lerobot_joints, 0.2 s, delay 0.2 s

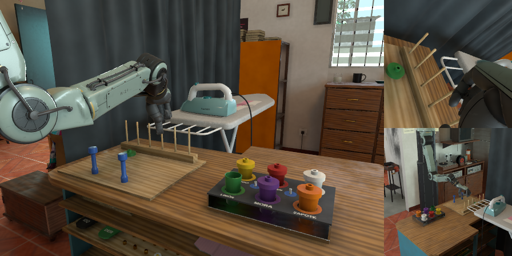R joints -29 11 97 24 -67 -46, 541 361 130, 22 9 -97, 31 94 15, 19, tips 22 29 129, 23 83 130, 8 52 89, -14 49 79. Torso joints 710. Base. Camera 251 -484 349, 42 87 -23, 90 -44 -1
{"j1.pos": -29.2, "j2.pos": 10.5, "j3.pos": 97.0, "j4.pos": 24.2, "j5.pos": -67.2, "j6.pos": -46.5, "grip.pos": 17, "thumb_x.pos": 22.0, "thumb_y.pos": 29.5, "thumb_z.pos": 129.0, "index_x.pos": 23.0, "index_y.pos": 83.1, "index_z.pos": 130.4, "middle_x.pos": 8.3, "middle_y.pos": 52.4, "middle_z.pos": 89.3, "ring_x.pos": -13.7, "ring_y.pos": 48.8, "ring_z.pos": 79.2, "t1.pos": 710.1, "forward.pos": 0.0, "left.pos": 0.0, "turn_left.pos": 0.0}

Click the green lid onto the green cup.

{"j1.pos": -39.8, "j2.pos": 16.3, "j3.pos": 88.3, "j4.pos": 27.0, "j5.pos": -67.6, "j6.pos": -58.2, "grip.pos": 17, "thumb_x.pos": 22.1, "thumb_y.pos": 29.6, "thumb_z.pos": 129.2, "index_x.pos": 22.8, "index_y.pos": 83.4, "index_z.pos": 130.6, "middle_x.pos": 8.3, "middle_y.pos": 52.9, "middle_z.pos": 88.8, "ring_x.pos": -13.7, "ring_y.pos": 48.8, "ring_z.pos": 78.5, "t1.pos": 710.1, "forward.pos": 0.0, "left.pos": 0.0, "turn_left.pos": 0.0}
